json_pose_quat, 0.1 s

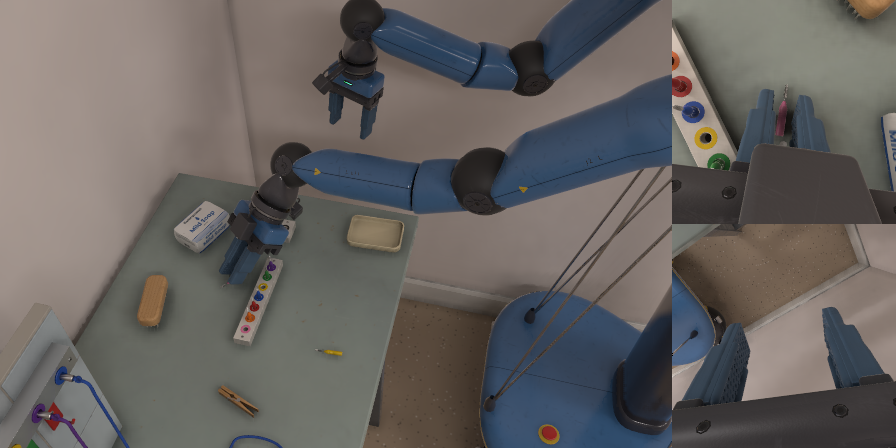R 606 -72 114, 8 4 -100, 94 -33 6, 60. L 734 262 24, 38 53 -75, 81 -58 0, 18. Camera 357 895 955, 19 -63 -75, -97 -26 -2
{"right": {"position": [0.606, -0.072, 0.114], "rotation": [0.007, 0.815, 0.577, 0.046], "gripper": 0.060}, "left": {"position": [0.734, 0.262, 0.024], "rotation": [0.160, -0.833, -0.428, -0.312], "gripper": 0.018}}

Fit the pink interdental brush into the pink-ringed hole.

{"right": {"position": [0.606, -0.071, 0.114]}, "left": {"position": [0.735, 0.263, 0.017], "rotation": [0.159, -0.833, -0.428, -0.312]}}
